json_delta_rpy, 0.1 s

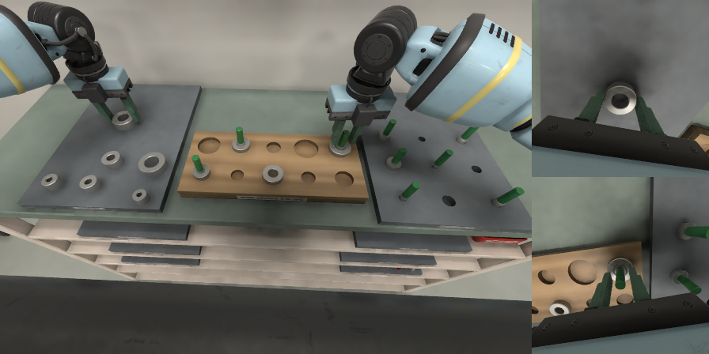R 550 -156 65, 1 0 -100, 9 -100 0, 30. L 623 391 41, 0 0 -100, 11 -99 0, 54. Base. Head 3 56. Camera 185 3 438, 56 3 -83, 4 -100 0

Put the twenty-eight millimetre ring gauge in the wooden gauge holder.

{"right": {"position": {"x": 0.0, "y": 0.0, "z": 6.0}}, "left": {"position": {"x": -1.0, "y": -1.0, "z": 6.0}, "grip": 0.40}}
